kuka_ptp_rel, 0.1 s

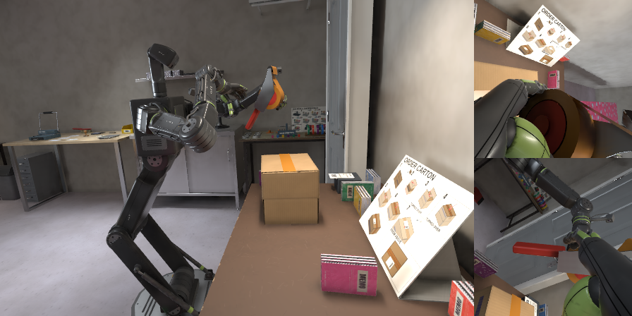R joints 77 47 -36 135 84 -73 6, 371 -70 451, 46 22 -86, 22 91 35, 96, tips 15 -36 106, 21 130 107, 4 130 108, -13 131 105, -31 125 83. L joints 83 38 -59 79 130 -64 70, 524 38 496, -46 -89 1, -74 39 55, 96, tips 16 10 123, 22 -112 121, 4 -108 125, -12 -105 122, -27 -100 105. Torso joints 466. Base. Camera 425 -1283 528, -6 97 -23, 100 4 -7

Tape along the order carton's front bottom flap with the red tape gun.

R: PTP_REL {A1 1.15, A2 -2.32, A3 -1.60, A4 -0.39, A5 -1.14, A6 -0.30, A7 -2.56}
L: PTP_REL {A1 0.93, A2 0.66, A3 -1.12, A4 1.76, A5 -0.95, A6 2.23, A7 5.53}
L: GRIP(90.3)
